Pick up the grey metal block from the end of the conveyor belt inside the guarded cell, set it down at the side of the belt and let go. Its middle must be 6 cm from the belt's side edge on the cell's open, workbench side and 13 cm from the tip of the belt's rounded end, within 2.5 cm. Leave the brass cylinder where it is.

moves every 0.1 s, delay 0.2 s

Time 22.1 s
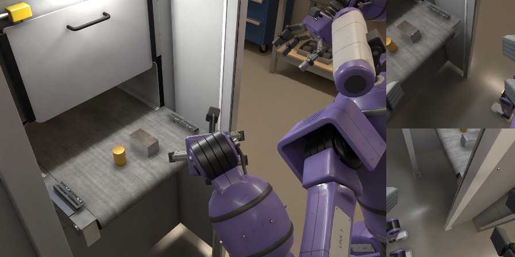C540 R577649518431568475469504595128e696628561 L508654416497567575599493511128e556670329

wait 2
L497500502499499499500
L492500506498498498500
L487500510498497497500
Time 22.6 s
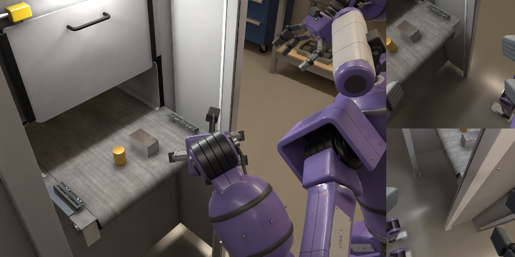C540 R577649518431568475469504595128e696628561 L508654416497567575599493511128e556670329

L483500513497495497500
L479501517495493496500
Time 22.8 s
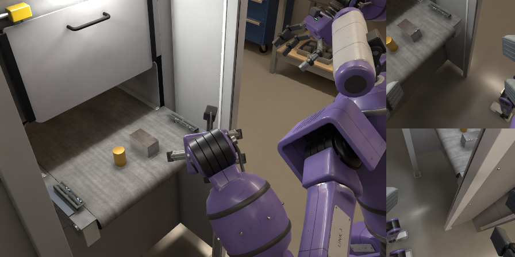C540 R577649518431568475469504595128e696628561 L507654418497568574599491512128e554668329

L476502521494492495500
L472504526494491495500
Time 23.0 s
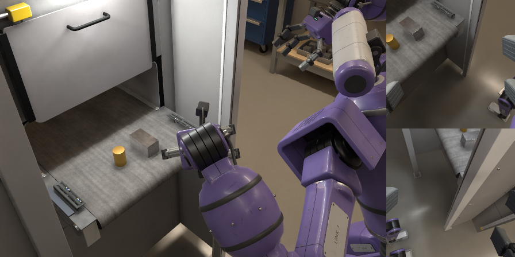C540 R577649518431568475469504595128e696628561 L503654420496569572598489516128e551665330

L469507530493490495500
L468510533493489496500
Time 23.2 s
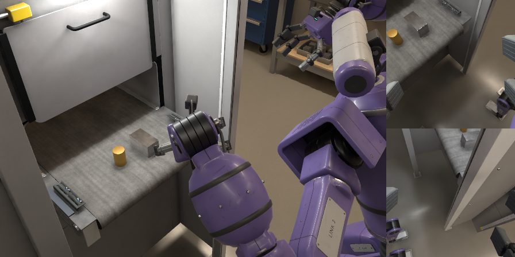C540 R577649518431568475469504595128e696628561 L498654425495573568597486522128e546659331

L467514537492489496500
L467517540492488497500
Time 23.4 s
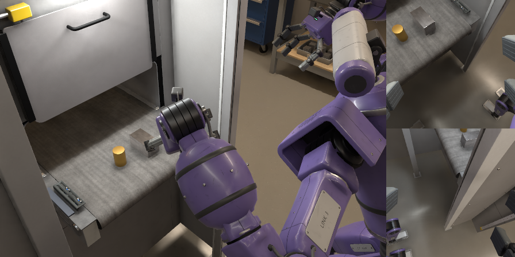C540 R577649518431568475469504595128e696628561 L491656431494577564594483530128e539652335

L468521543492488498500
L471525544492488499500
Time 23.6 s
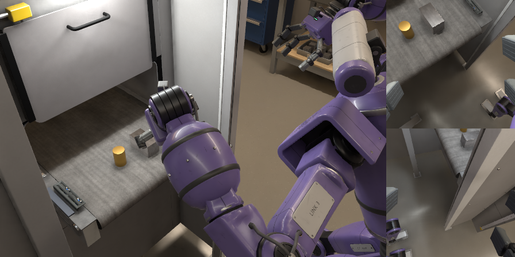C540 R577649518431568475470504595128e696628561 L484659439492581558591481538128e531645340

L474529545492488500500
L476532545493489500500
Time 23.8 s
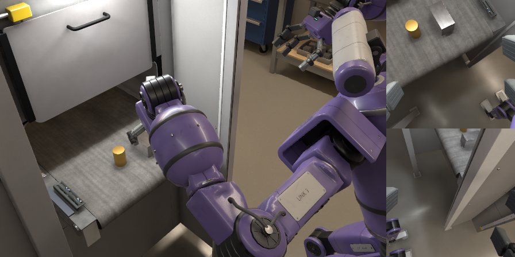C540 R577649518431568475470504595128e696628561 L477663448489585552586482547128e523638347

L479535544494491501500
L484536542494492503500
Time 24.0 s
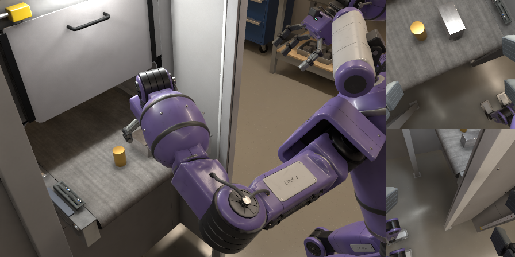C540 R577649518431568475470504595128e696628561 L471670458486588545581484556128e516633356

L488536540495493503500
L491536537496494503500
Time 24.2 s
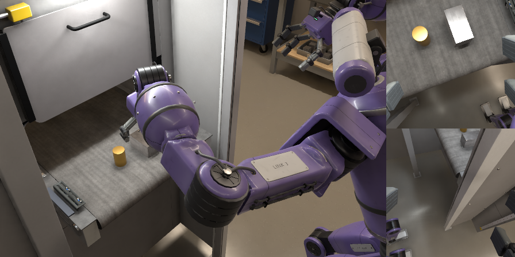C540 R577649518431568475470504595128e696628561 L466677468483590540577487562128e510629367

L494535533496495503500e485498541
L497532530497496503500
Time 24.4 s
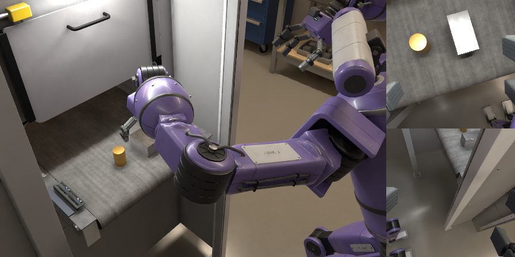C540 R577649518431568475470504595128e696628561 L463685477480592534574491567128e505626377

L499529526498497503500
L500523521499498502500
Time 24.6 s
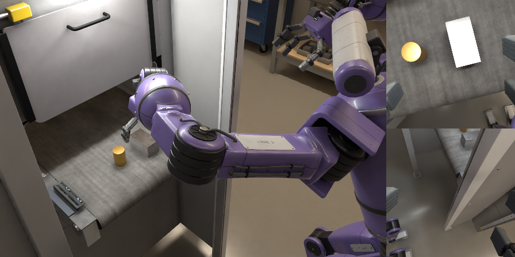C540 R577649518431568475470504595128e696628561 L461693484477592530571495570128e502625386

L501519516499499502500
L501514511
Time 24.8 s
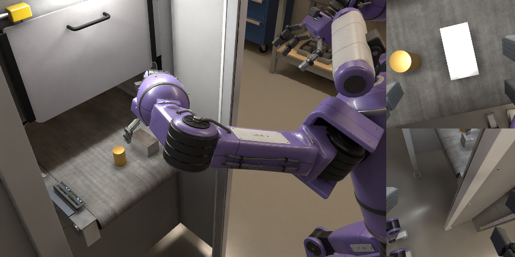C540 R577649518431568475469504595128e696628561 L461700490474593528570498572128e500625394

L501508507
hold
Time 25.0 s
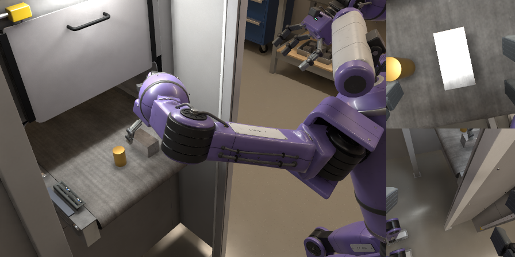C540 R577649518431568475469504595128e696628561 L461704494473593526569499573128e498625399

L500500500500500500500
hold
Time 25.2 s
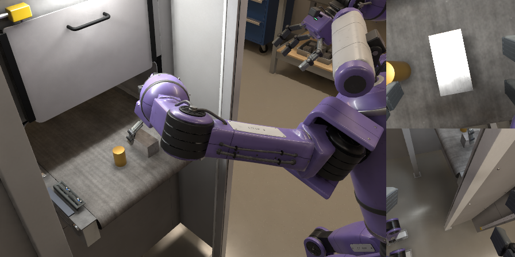C540 R577649518431568475469504595128e696628561 L461706496473593526569500573128e498626401

hold
L499507502500500500481
L497515504499500499500
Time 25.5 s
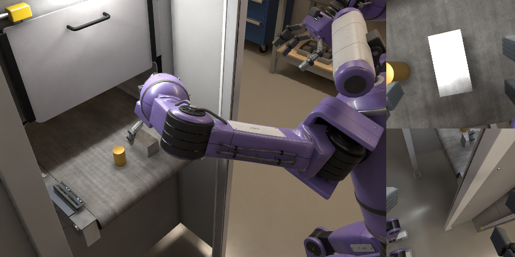C540 R577649518431568475469504595128e696628561 L461706496473593526569500573128e498626401

L495520505
L494520505499499499460
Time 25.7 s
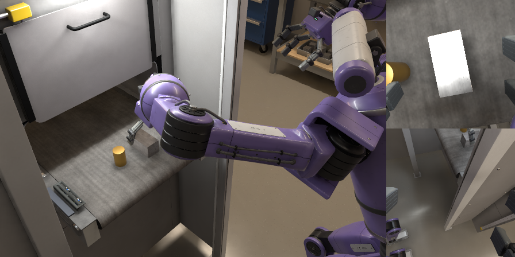C540 R577649518431568475469504595128e696628561 L461707496473593526569500573128e498626402

L496517504499499500464
L497511504500500500500
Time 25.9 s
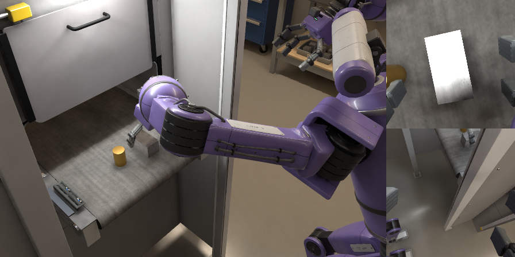C540 R577649518431568475469504595128e696628561 L460712497474593525569500573115e497627405

L498506502
hold
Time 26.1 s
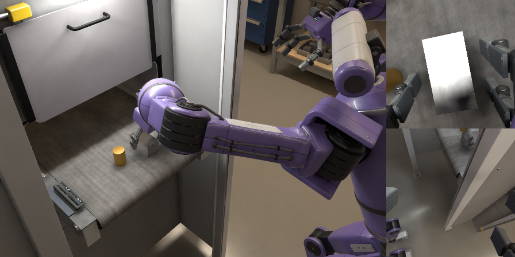C540 R577649518431568475469504595128e696628561 L459715498474593524568500573079e497628407

hold
hold
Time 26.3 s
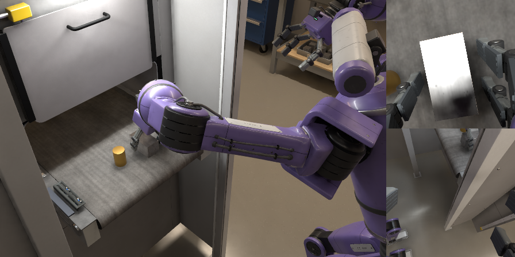C540 R577649518431568475469504595128e696628561 L459717499474593524568500573079e496628408

L500499500500500500460
L500500500500500500460
L500500500500500500460
hold
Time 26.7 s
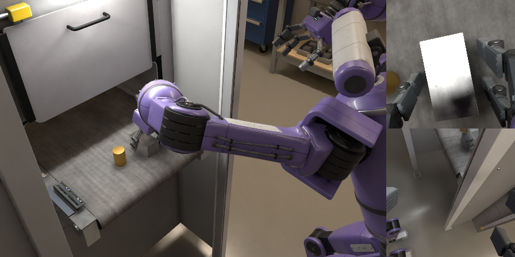C540 R577649518431568475469504595128e696628561 L458717499474593524568500573079e496628408

hold
L500500500500500500470
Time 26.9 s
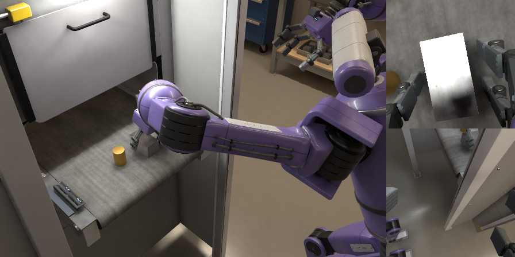C540 R577649518431568475469504595128e696628561 L458717499474593525568500573078e496628408

hold
hold
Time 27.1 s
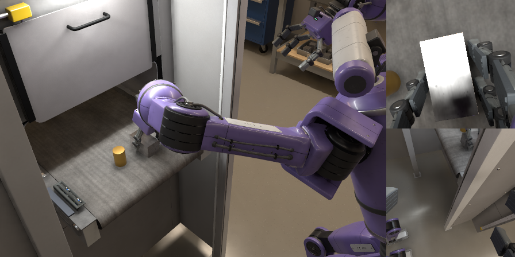C540 R577649518431568475469504595128e696628561 L458717499474593524568500573050e496628408

hold
hold
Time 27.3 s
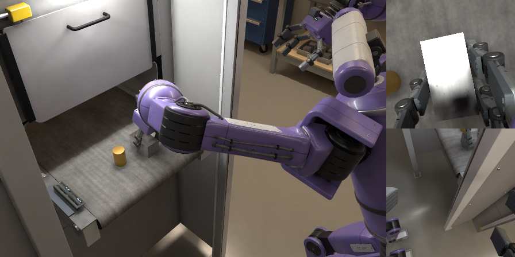C540 R577649518431568475469504595128e696628561 L458717499474593524568500573050e496628408

L502492501
L505483502
L512474509
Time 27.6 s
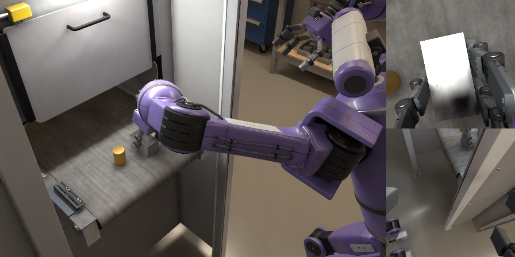C540 R577649518431568475469504595128e696628561 L459717498474594524568500573050e496628408

L521471514
L530478523
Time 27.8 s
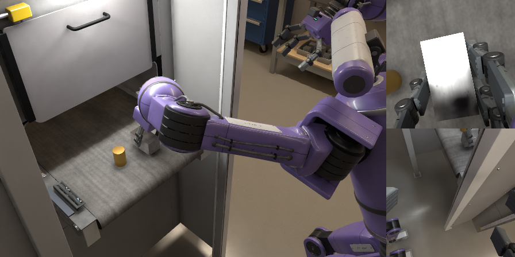C540 R576649518431568475469504595128e696628561 L460713499474594524568500573050e497627408

L533489527
L529502525
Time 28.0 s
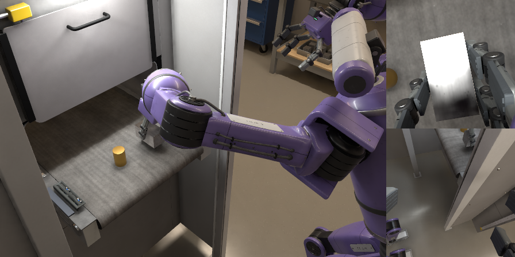C540 R577649518431568475469504595128e696628561 L465707503474593524568500573050e497625409

L522510519
L513513510
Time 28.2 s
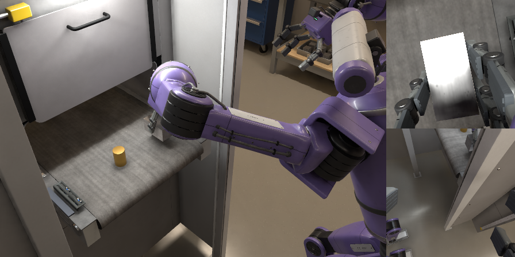C540 R577649518431568475469504595128e696628561 L472706509474593524568500573050e498623413

L506511504
L502506501
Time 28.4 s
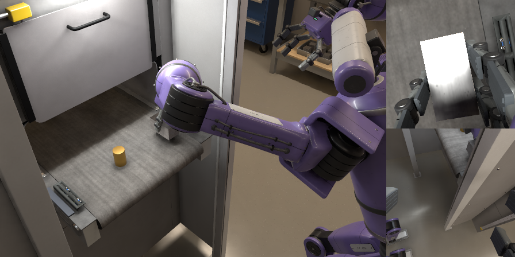C540 R577649518431568475469504595128e696628561 L476710513474593524568500573050e498622418

hold
hold
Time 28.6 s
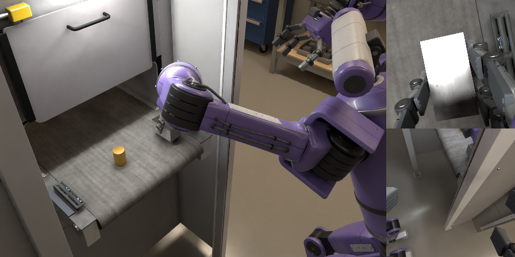C540 R577649518431568475469504595128e696628561 L477712514474593524568500573050e498623420

hold
hold
L501504499
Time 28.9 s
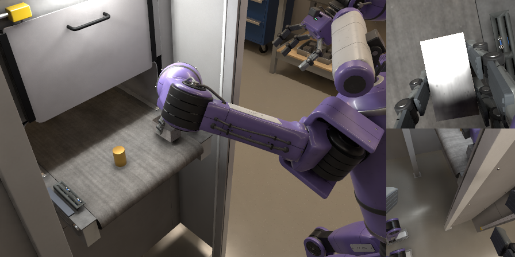C540 R577649518431568475469504595128e696628561 L477713514474593524568500573050e498623420

L501510499
L501510499
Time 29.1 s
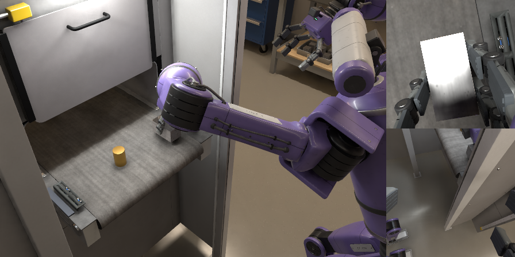C540 R577649518431568475469504595128e696628561 L477713514474593525568500573050e498623420

L500506500
hold
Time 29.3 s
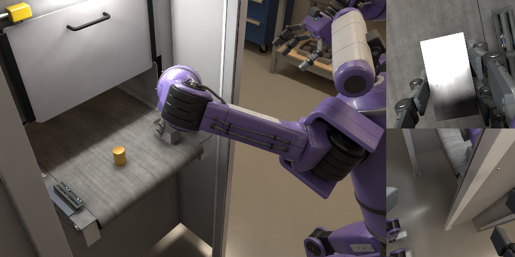C540 R577649518431568475469504595128e696628561 L477716513474593524568500573050e498624421

hold
hold
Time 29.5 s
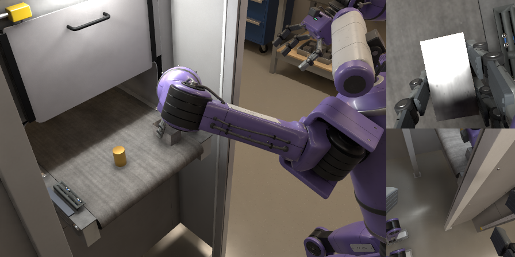C540 R577649518431568475469504595128e696628561 L477717513474593524568500573050e498624422

L500498500
hold
hold
hold
L500500500500500500528
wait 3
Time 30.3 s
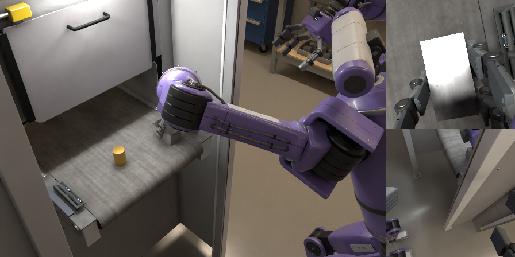C540 R577649518431568475469504595128e696628561 L477717513474593524568500573050e498624422

hold
hold
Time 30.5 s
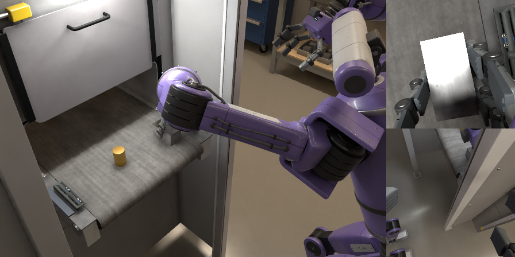C540 R577649518431568475469504595128e696628561 L477717513474593524568500573050e498624422

hold
hold
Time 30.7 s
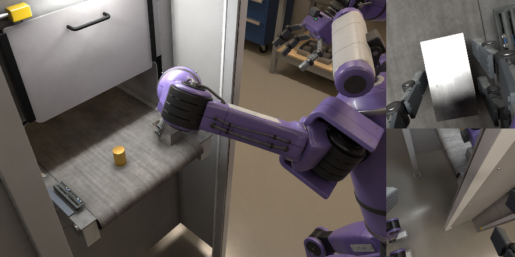C540 R577649518431568475469504595128e696628561 L477717514474593524568500573076e498624422

L500500500500500500509
L502494498
L504486495500500500534
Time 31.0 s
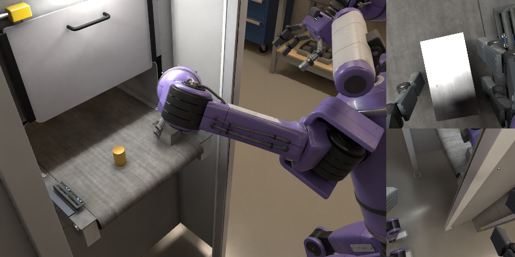C540 R577649518431568475469504595128e696628561 L477717513474593524568500573078e498624422

L507474491
L511466486500500499540
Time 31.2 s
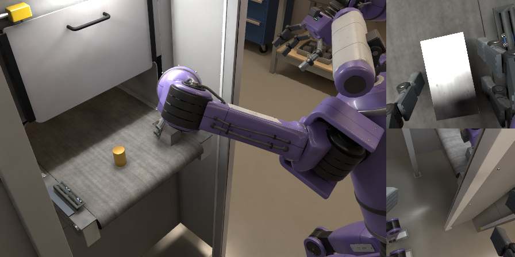C540 R577649518431568475469504595128e696628561 L477716513474593524568500573078e498624421

L511461480500501498533
L510461475500501497500e504493464
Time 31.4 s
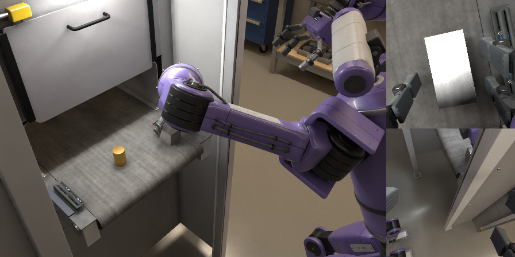C540 R577649518431568475469504595128e696628561 L479711511474593525568500573095e498622418

L508468472501501497500e504498463
L506477472501501497500e504502465
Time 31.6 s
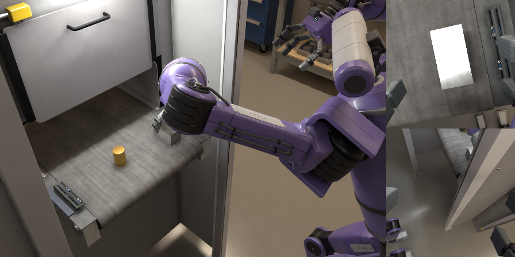C540 R577649518431568475469504595128e696628561 L481702507475594525569499573128e499619411

L503486477
L501493483499500498500
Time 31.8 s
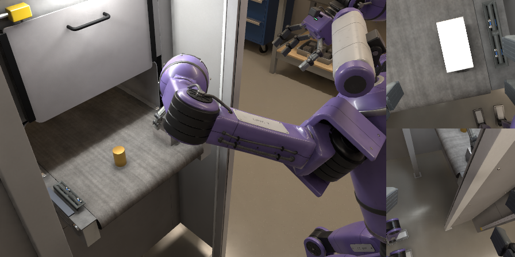C540 R577649518431568475469504595128e696628561 L483695501477594526569497572128e500618403

L501497490
hold
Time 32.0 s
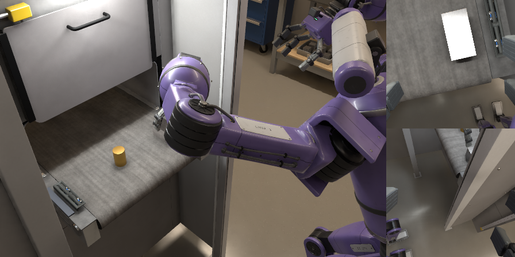C540 R577649518431568475469504595128e696628561 L484691496479594527570495571128e501619396

L500501499500500500500
hold
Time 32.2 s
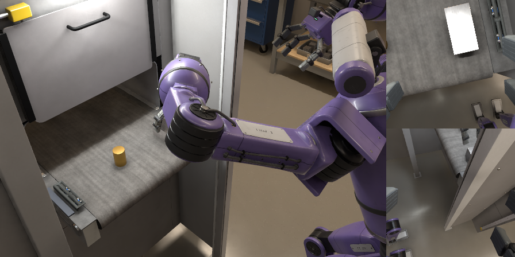C540 R577649518431568475469504595128e696628561 L484690493480594527570495571128e502619394

L500500500
hold
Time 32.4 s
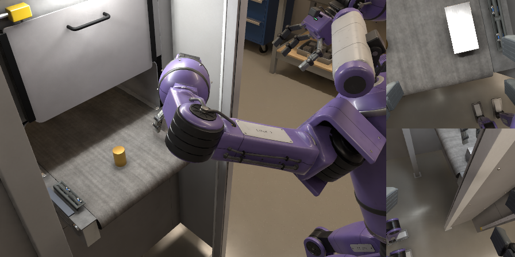C540 R577649518431568475469504595128e696628561 L484690493480594527570495571128e502619393

hold
hold
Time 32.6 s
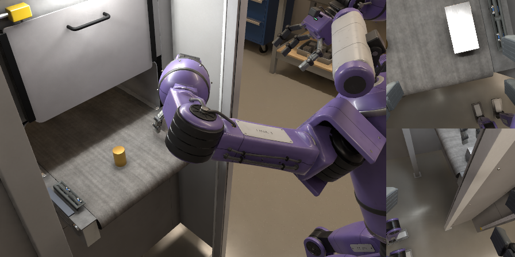C540 R577649518431568475469504595128e696628561 L484690493480594527570495571128e502619393

hold
hold
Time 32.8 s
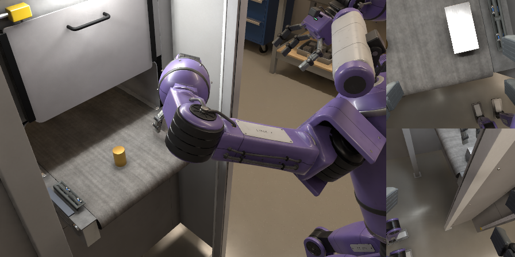C540 R577649518431568475469504595128e696628561 L484690493480594527570495571128e502619393

hold
hold
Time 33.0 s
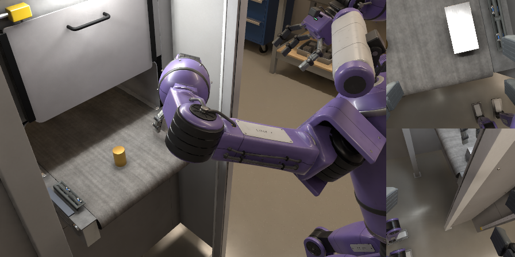C540 R577649518431568475469504595128e696628561 L484690493480594527570495571128e502619393

hold
hold
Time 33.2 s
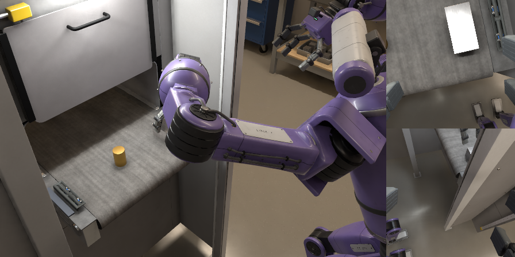C540 R577649518431568475469504595128e696628561 L484690493480594527570495571128e502619393

done
